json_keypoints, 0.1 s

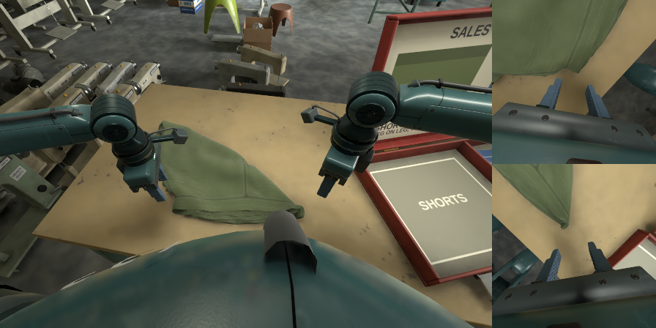R 394 -129 156, 0 0 -100, 92 -40 0, 53. L 355 247 113, 3 -5 -100, -95 -30 -1, 46. Base. Head 8 52. Camera 104 10 558, 61 9 -79, 14 -99 0
{"right": {"points": [393.3, -129.0, 276.5, 360.4, -114.0, 156.4, 427.3, -143.1, 156.6]}, "left": {"points": [351.5, 252.9, 233.1, 323.2, 237.2, 112.9, 386.4, 257.2, 113.7]}, "base": [0.0, 0.0, 0.000], "head": [0.139, 0.905]}

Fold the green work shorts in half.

{"right": {"points": [388.3, -114.6, 256.5, 353.7, -104.3, 136.4, 424.0, -123.9, 136.6]}, "left": {"points": [350.3, 243.5, 225.2, 319.1, 231.9, 104.8, 386.6, 247.5, 105.8]}, "base": [0.0, -0.2, 0.000]}
